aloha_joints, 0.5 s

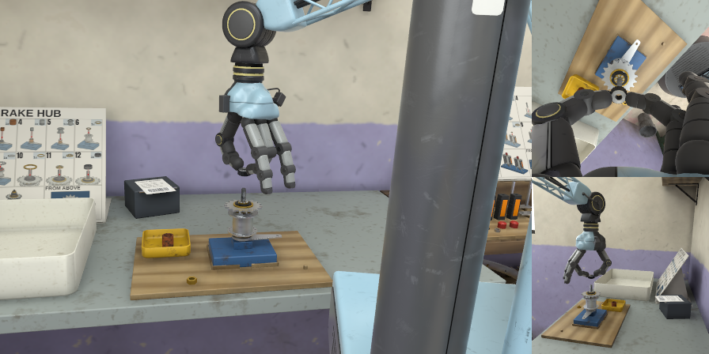R joints 10 50 68 99 -50 68 -154, 612 384 202, 0 0 -100, -67 -74 0, 17, tips 0 -24 158, 30 95 176, 0 17 161, -30 95 176. Torso joints 520. Camera -309 280 453, 96 6 -27, 8 -100 4
[0.166, 0.877, 1.195, 1.724, -0.881, 1.185, -2.695, 0.11, 0.000, -0.024, 0.158, 0.030, 0.095, 0.176, 0.000, 0.017, 0.161, -0.030, 0.095, 0.176, 0.520]

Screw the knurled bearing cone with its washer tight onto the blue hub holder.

[0.154, 0.898, 1.163, 1.746, -0.909, 1.145, -2.676, 0.02, 0.000, -0.016, 0.154, 0.030, 0.094, 0.176, 0.000, 0.004, 0.154, -0.030, 0.095, 0.176, 0.521]
